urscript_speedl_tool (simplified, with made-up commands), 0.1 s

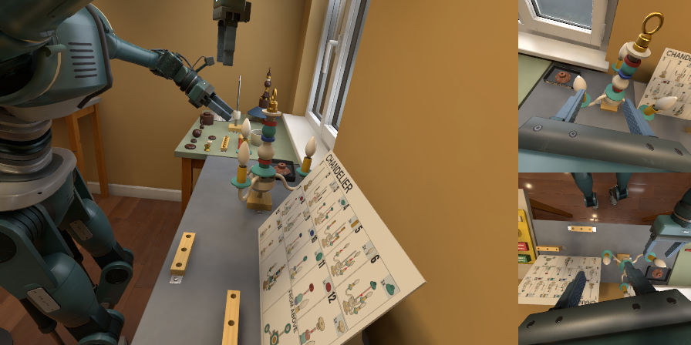R -72 41 663, -1 100 0, -29 0 96, 69. L -71 207 846, 83 56 2, 2 1 -100, 69. Base. Camera 483, 5 42 91, 99 -12 0

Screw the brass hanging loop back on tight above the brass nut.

halt
